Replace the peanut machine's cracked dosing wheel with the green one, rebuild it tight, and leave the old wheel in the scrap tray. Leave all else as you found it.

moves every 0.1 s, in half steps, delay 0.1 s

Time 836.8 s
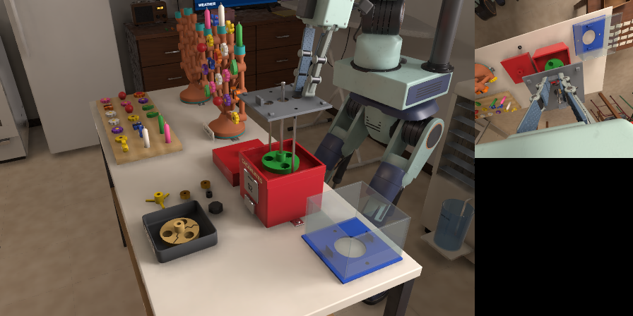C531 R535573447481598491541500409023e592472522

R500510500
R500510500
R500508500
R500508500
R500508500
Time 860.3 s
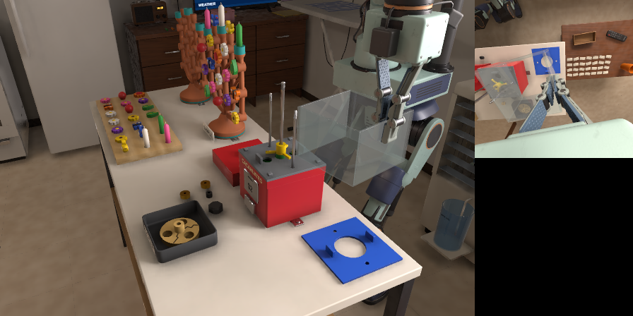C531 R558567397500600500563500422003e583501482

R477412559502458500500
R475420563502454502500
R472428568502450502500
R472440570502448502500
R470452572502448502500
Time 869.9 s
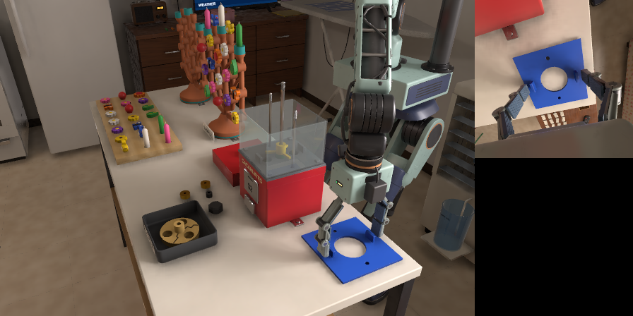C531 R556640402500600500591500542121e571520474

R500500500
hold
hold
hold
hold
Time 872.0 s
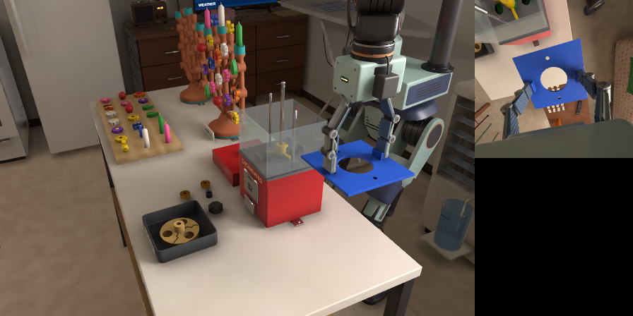C531 R552586407500600500591500542105e575495491

R461408545
R456418551
R451430560
R445444565
R440458569
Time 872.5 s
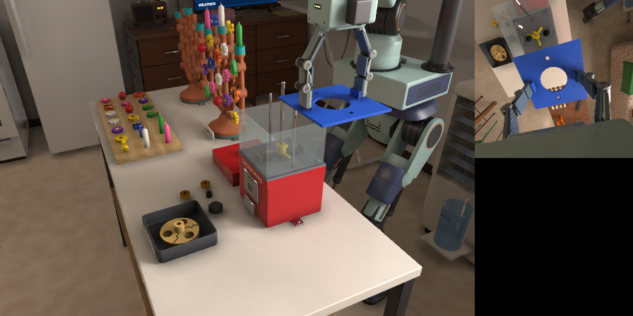C531 R540563421500600499591500542105e573486504

R438470572
R443484567502502500500
R450496558
R463512543
R473526529
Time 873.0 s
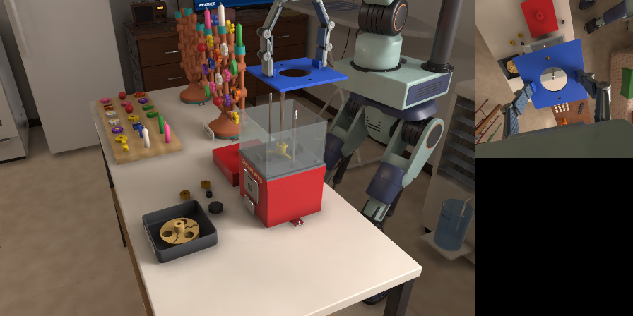C531 R525558438500600500591500541105e571481513

R485546514
R496558502
R500552500
R500536500
R500518500
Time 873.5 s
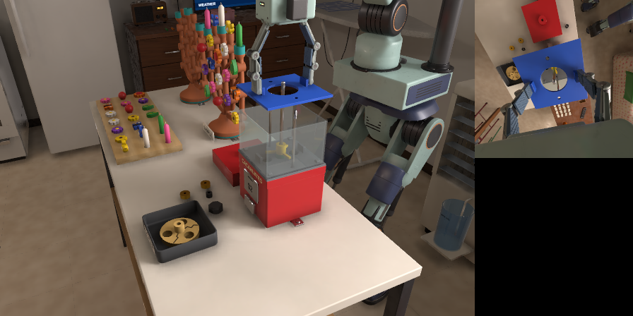C531 R523571441500600500591500541105e570482513

hold
hold
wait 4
R500502500
R500506502
R500510502
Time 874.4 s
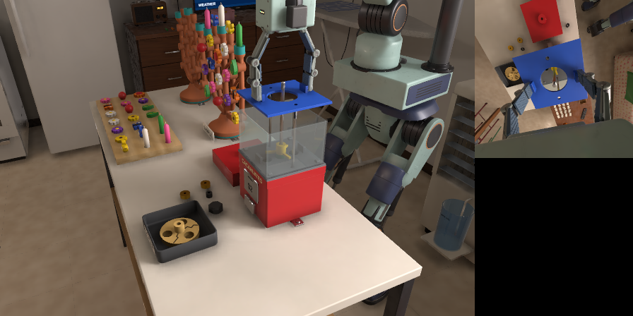C531 R523572441500600500591500541105e569482513

R500510500
R500510500
R500510500
R500510500
R500510500
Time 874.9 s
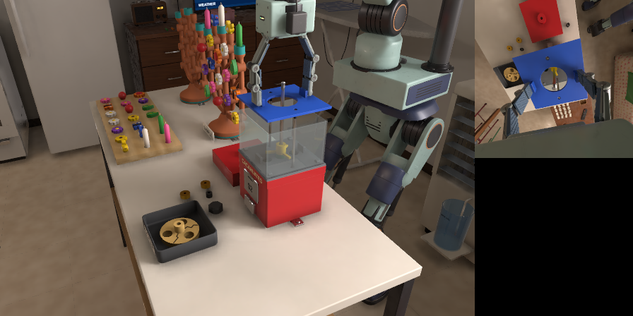C531 R523575441500600500591500541105e569483513

R500510500
R500508500
R500508500
R500510500
R500510500
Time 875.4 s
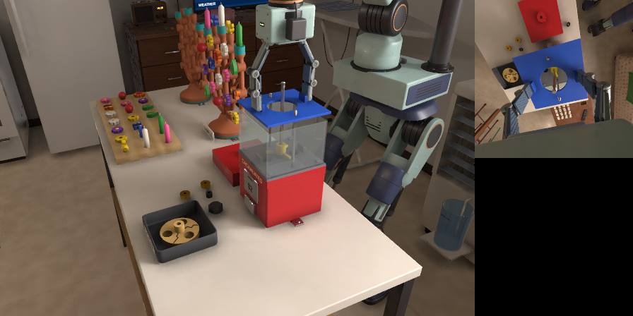C531 R523578441500600500591500541105e569483512

R500510500
R500510500
R500510500
R500510500
R500510500
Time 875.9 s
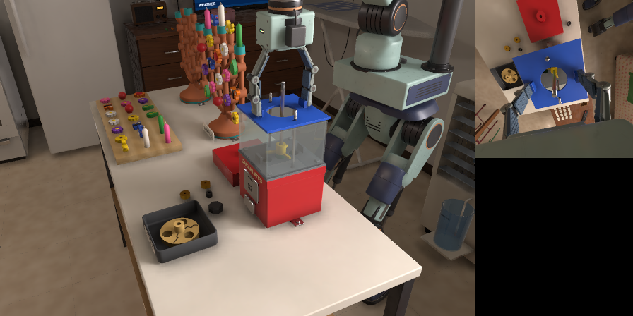C531 R522581441500600500591500541105e568484512

R500506500
R500500500
hold
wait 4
R502498500500500500517
hold
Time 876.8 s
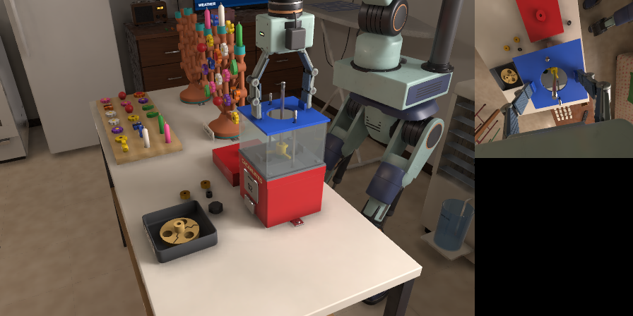C531 R522582441500600500591500541105e568484512

R500498500
R500498500
R500492502
R500480500
R500466500
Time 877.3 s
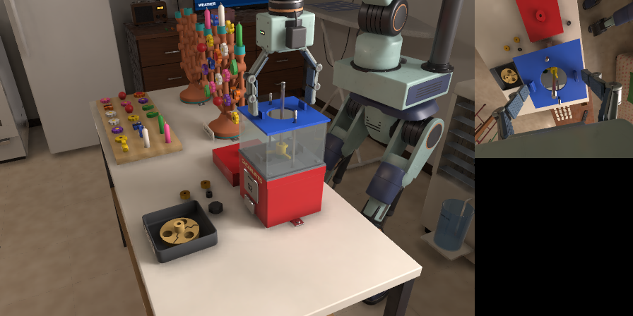C531 R523580441500600500591500541122e568483512

R500454500
R500444502
R500440502
R500444500
R498448500
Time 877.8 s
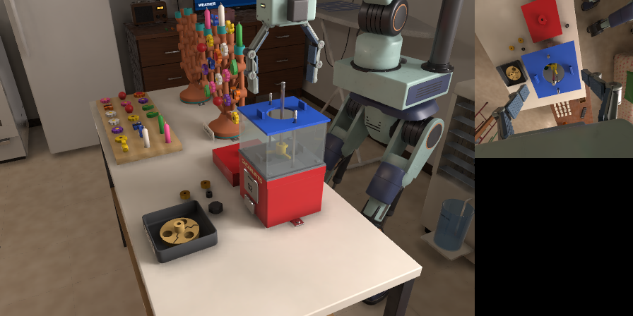C531 R523566441500600500591500541122e571481514

R488464503500502500500
R472478505500504500460
R451498508500508500460
R435516512500512500460
R421538513500514500460
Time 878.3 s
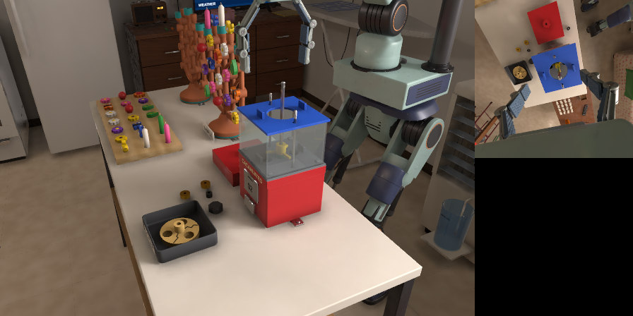C531 R515560443500600500593500537106e566484513

R411552516500516500460
R409560517500516500460
R411564514500516502460
R419574513500514502473
R427586513500512502500
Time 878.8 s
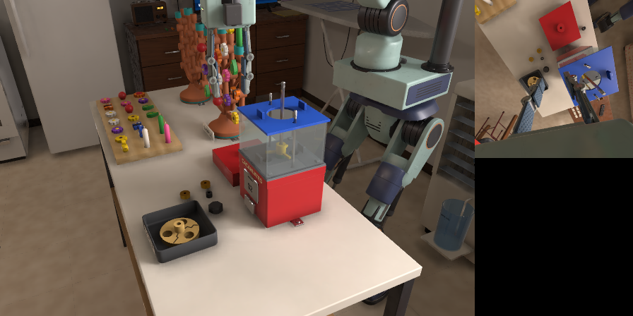C531 R491575447500600500597500523035e552497508

R447596508498510502500
R464604506498508502500
R482608502
R494612501
R500612500
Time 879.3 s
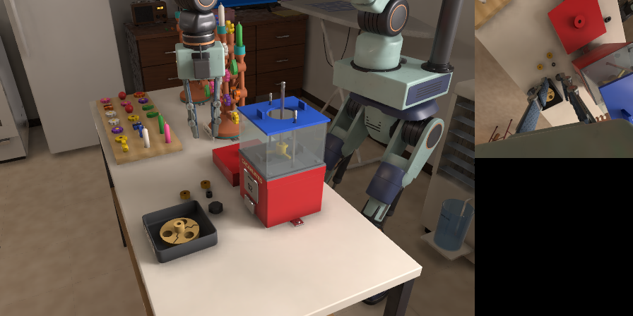C531 R480603449500600500599500516030e543508505

R500606498500500500500
R500596498
R500586498
R500562500
R500538500
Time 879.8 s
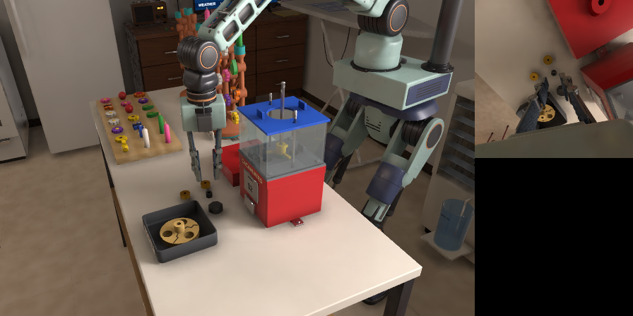C531 R481630449501600500599499516030e538519501

R500518500
hold
hold
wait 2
R500506500
R500512500
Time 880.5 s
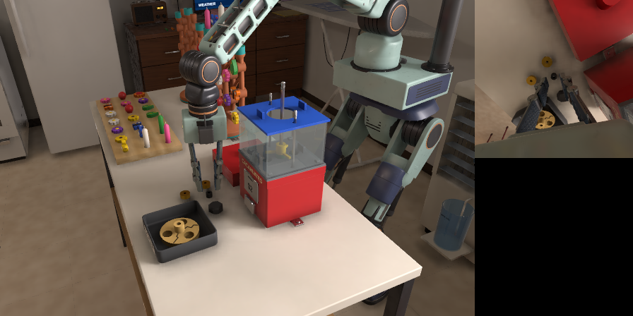C531 R481633449500600500599500516030e538520501

R500518500
R500520500
R500518500
R498512500
R500508500
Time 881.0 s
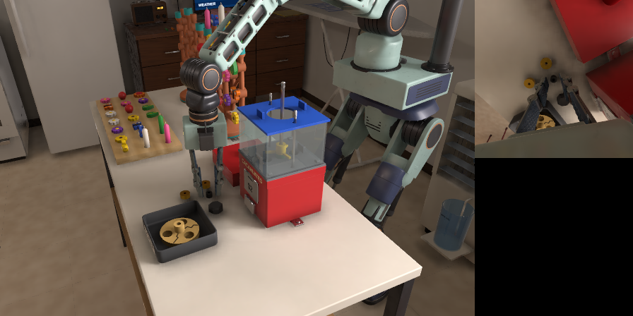C531 R481638449500600500599500516030e537523500

R500504500
hold
R500500500500500500477
hold
hold
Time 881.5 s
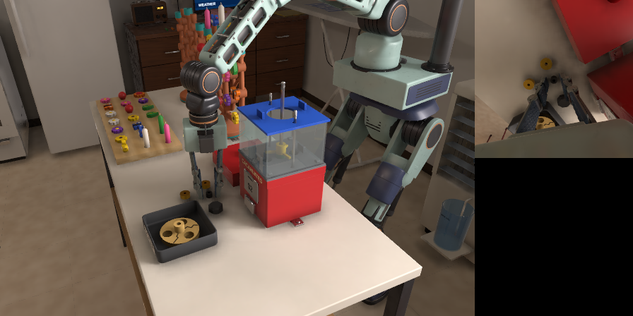C531 R481639449500600500599500516022e537523500

hold
hold
hold
hold
hold
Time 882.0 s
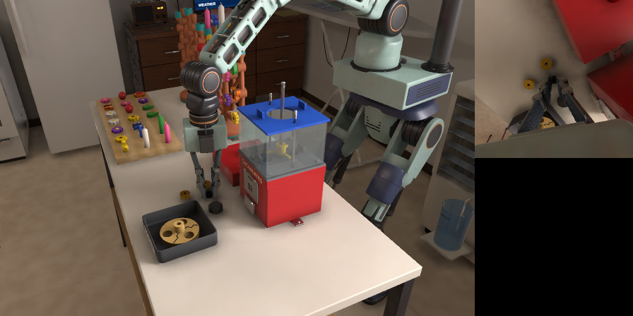C531 R481639449500600500599500516015e537523500

R500492500
R500480500
R500462500
R500446500
R500426500
R502414502
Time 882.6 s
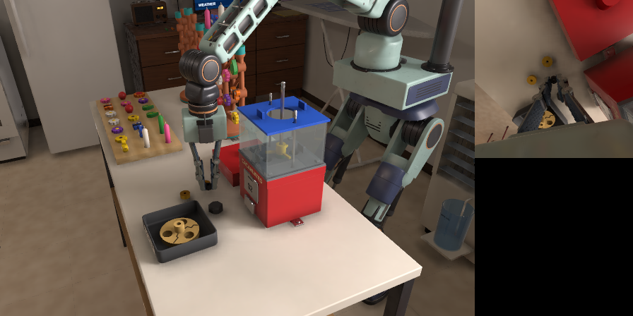C531 R480629449500600500599500516015e539517502

R506400501500504500500
R510394503500510500500
R518392502502516498500
R525392503502522498500
R530396502500530500500
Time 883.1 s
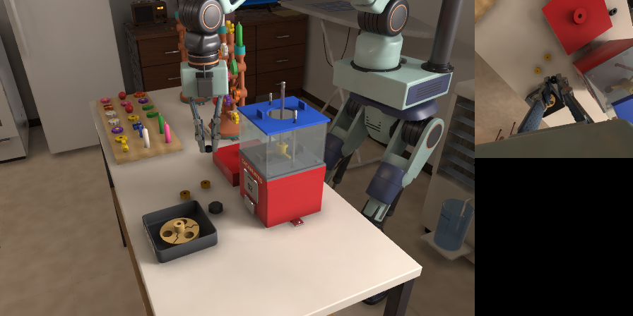C531 R483601449500600500600500507015e547502506

R537400504500536500500
R543408505500544498500
R549422506500550498500
R555442508500558498500
R563458507500564498500
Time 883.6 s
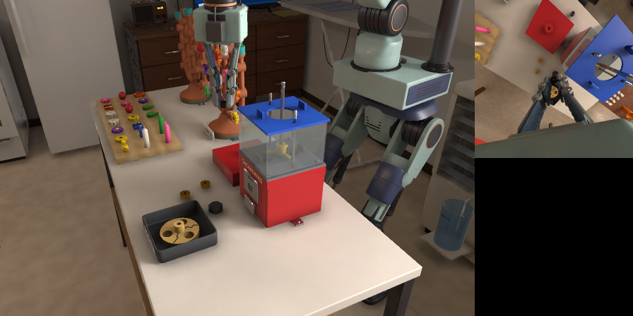C531 R495576451499600499594500466015e560489511

R567474506502568498500
R567482506502570498500
R563490507500564498500
R553496506500556498500
R539502506500544498500
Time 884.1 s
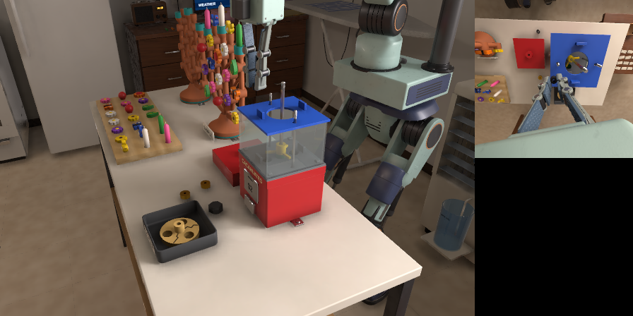C531 R512570453499600500557500418015e574480514

R527504503500528498500
R514504500500514500500
R504504500
hold
hold
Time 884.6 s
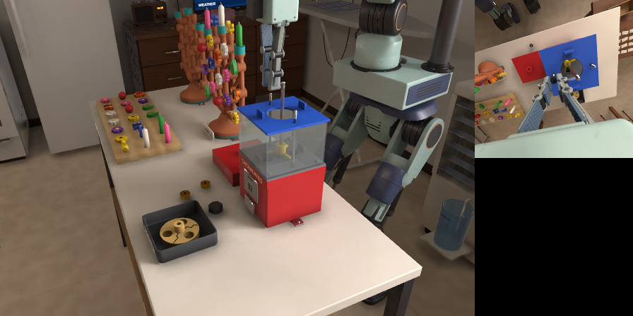C531 R517571453500600500541500409015e576479515

R500500500
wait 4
R500502500
R500508500
R500510500
R500510500
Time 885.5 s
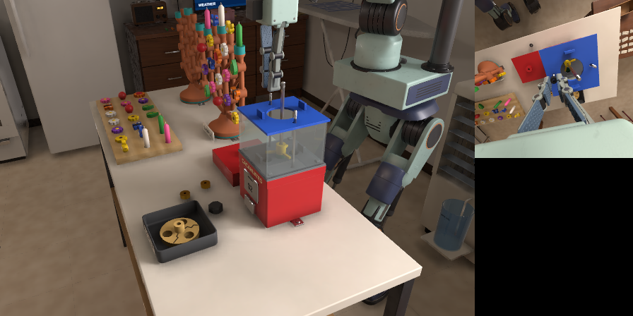C531 R517572453500600500541500409015e576479515

R500510500
R500512500
R500512500
R500510500
R500510500
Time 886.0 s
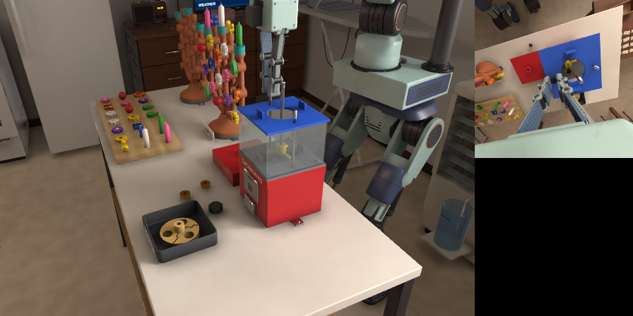C531 R517575453500600500541500409015e576479514

R500510500
R500510500
R500510500
R500512500
R500512500
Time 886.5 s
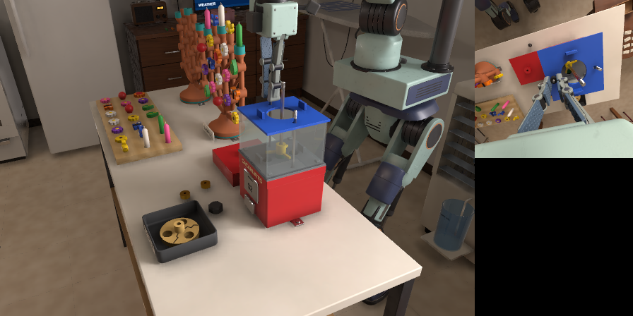C531 R517578453500600500541500409015e575480514

R500510500
R500508500
R500508500
hold
R500500500
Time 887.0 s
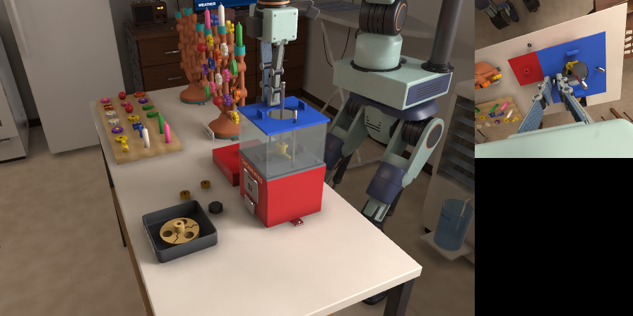C531 R517580453499600500541500409015e575480513

hold
hold
hold
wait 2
R500500500500500500515
R500498500
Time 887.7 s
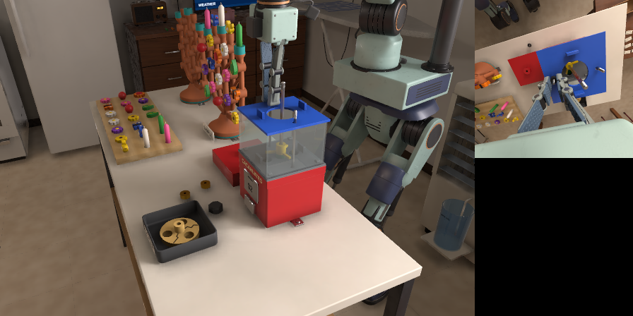C531 R517580453500600500541500409015e575480513

hold
R500498500
R500492500
R500482500
R500468500
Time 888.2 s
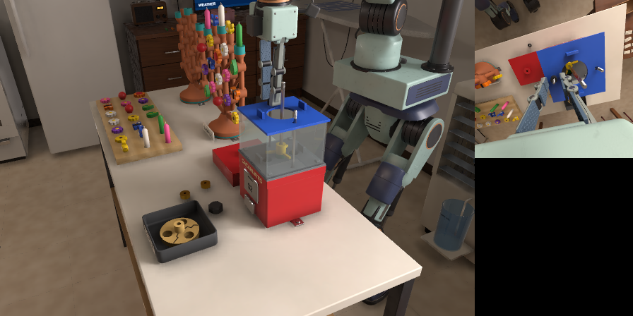C531 R517578453500600500541500409030e575480514

R500460500
R500458502
R500462502
R506476513
R511492527
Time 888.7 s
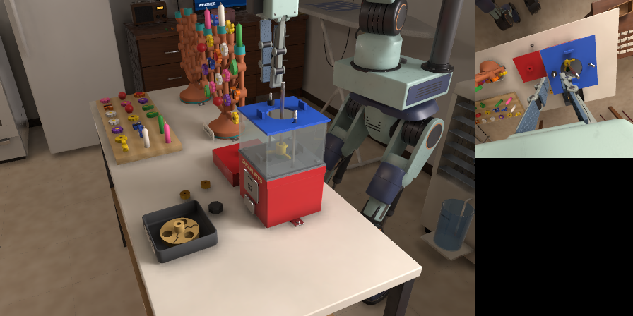C531 R518568454500600500541500409030e577478517

R521506546
R529520561
R535534576
R538548584
R535564578
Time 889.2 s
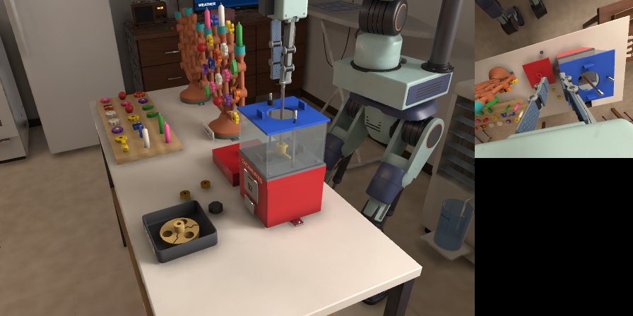C531 R526575472499600499541500409030e586472529

R530580567
R522596552
R516604534
R508608515
R502610504
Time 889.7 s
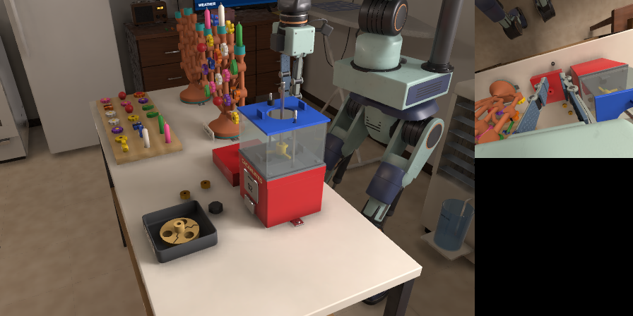C531 R532601484500600500541500409030e583473527

R498606498
R500602500
R500592500
R500578498
R500558500
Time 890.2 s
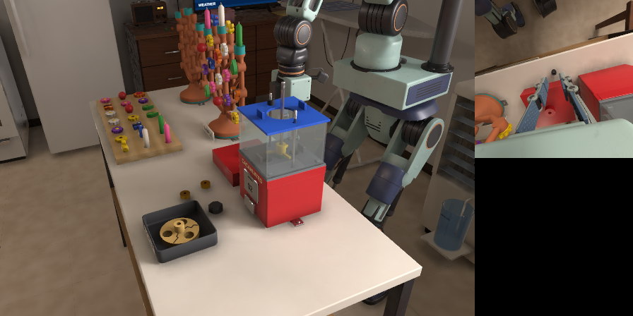C531 R532628484500600500541500409030e568483513

R500538500
R500518500
hold
hold
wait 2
R500506502
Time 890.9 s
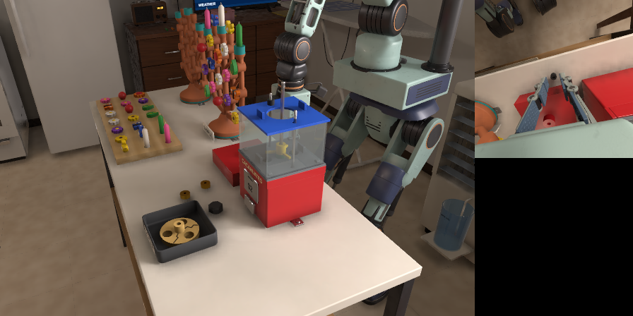C531 R532633484500600500541500409030e565486511

R500512502
R500520500
R500522498
R500518500
R500512500
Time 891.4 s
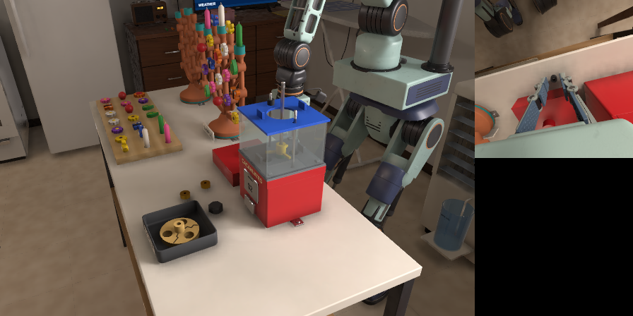C531 R532638484500600500541500409030e563488509

R500506500
R500504500
hold
hold
R500500500500500500477
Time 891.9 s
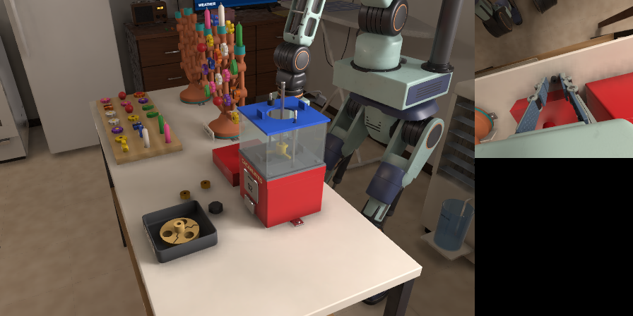C531 R532639484500600500541500409030e562489508

hold
hold
hold
hold
hold
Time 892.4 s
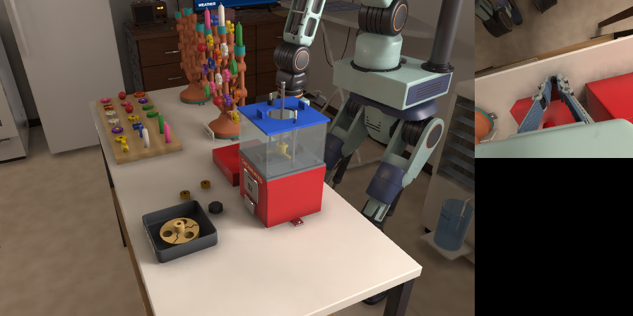C531 R532639484500600500541500409015e562489508

hold
hold
R500492500
R500480500
R500464500
R500448500
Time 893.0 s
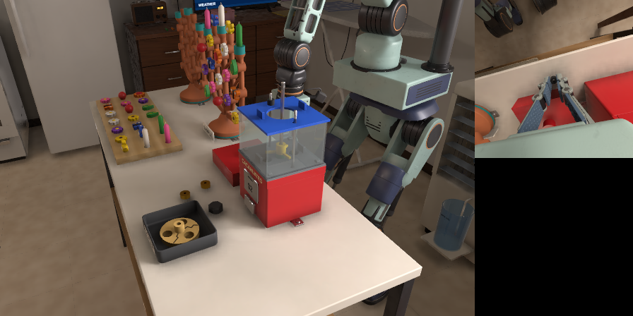C531 R532634484500600500541500409015e565486510

R502434500
R500424500
R500416502
R500408500
R499404492
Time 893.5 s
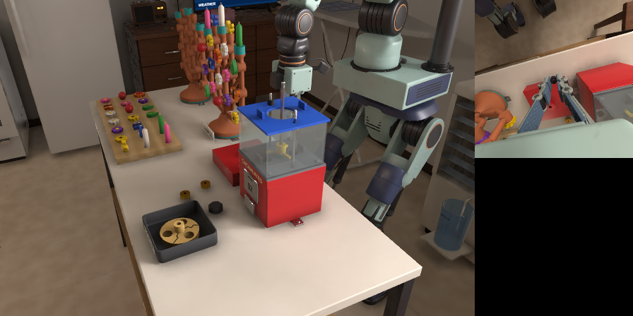C531 R532613484499600499541500409015e577476522

R500402486
R499400476
R498398466
R497404456
R496406446
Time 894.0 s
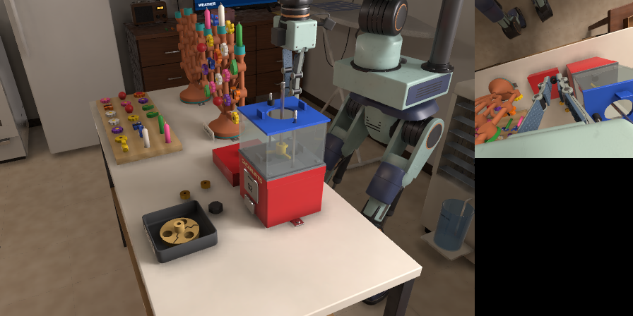C531 R531585477499600500541500409015e587471530

R497416436
R495422424
R494432414
R495442404
R494458398
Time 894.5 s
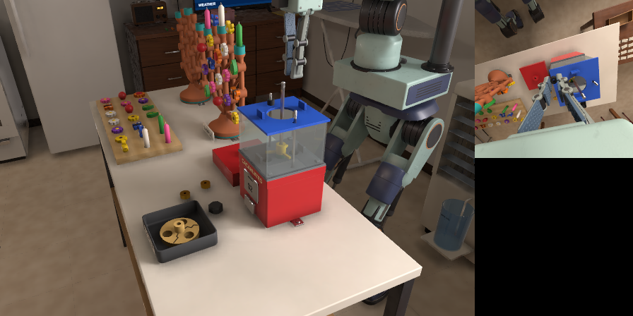C531 R530564456500600500541501409015e584474522

R494472394
R492492400
R494512414
R495534438
R497548456
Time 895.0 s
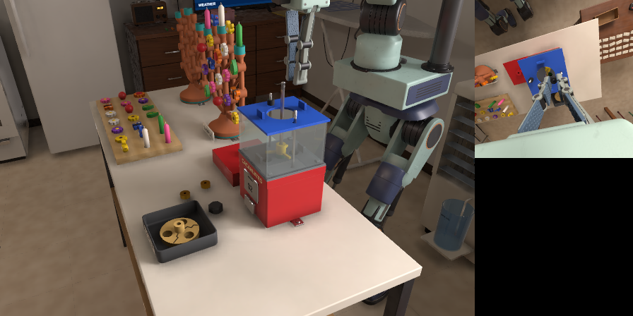C531 R528564432500600501541501409015e576484505

R499548476
R499534494
R500518500
hold
hold
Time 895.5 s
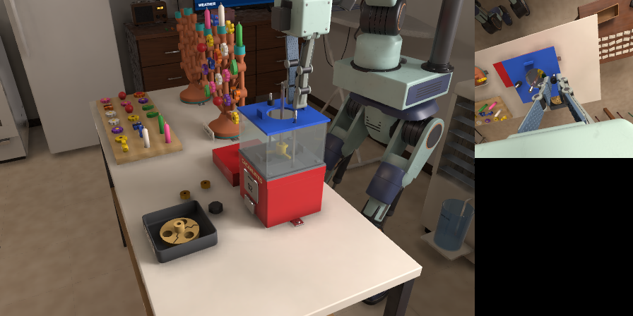C531 R528572429499600500541500409015e575486502

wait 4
R498502500
R498506500
R498510500
R500512500
R500510500
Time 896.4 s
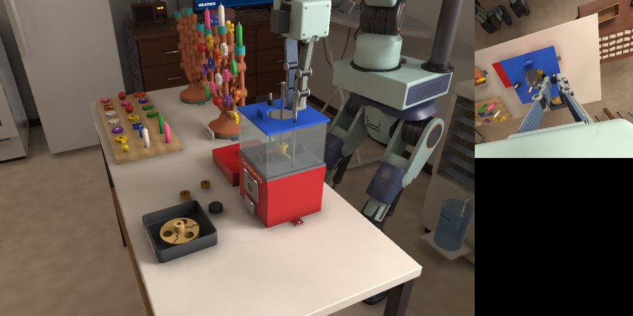C531 R528573429499600500541500409015e575486502

R500510500
R500510500
R500510500
R500510500
R500510500
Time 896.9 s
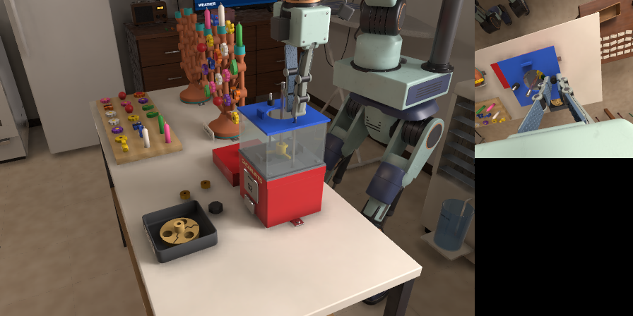C531 R528576429499600500541500409015e575487502

R500510500
R500510500
R500510500
R500510500
R500510500
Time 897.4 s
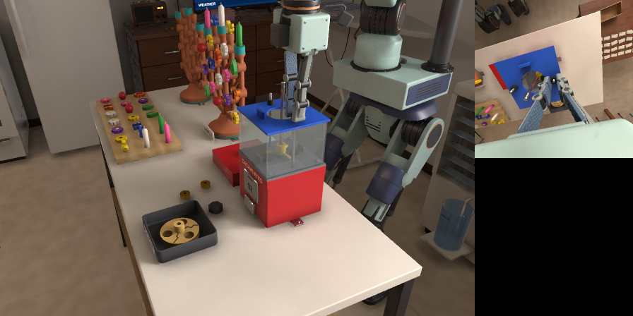C531 R528579429499600500541500409015e574487501

R500510500
R500508500
hold
hold
R500500500500500498515
hold
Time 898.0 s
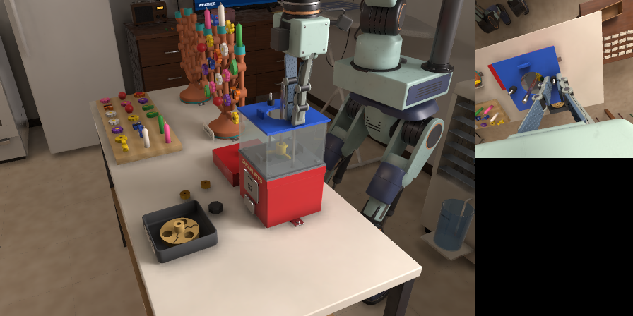C531 R528580429500600500541500409015e574487501

R500498500
hold
R500490500
R500480500
R500462502
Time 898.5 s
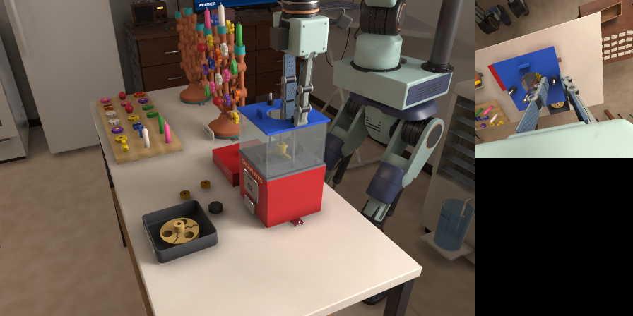C531 R528579429500600500541500409030e574487502

R500446500
R500434500
R498432502500498500506
R489442507500490500500
R476454515502478500500
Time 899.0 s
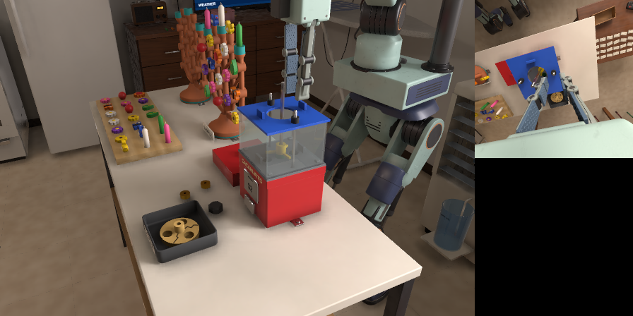C531 R527563430500600499543499410036e575485504

R459474525502464500500
R445492533500452500500
R432508540500440500500
R423520545500432502500
R419532546500430502500
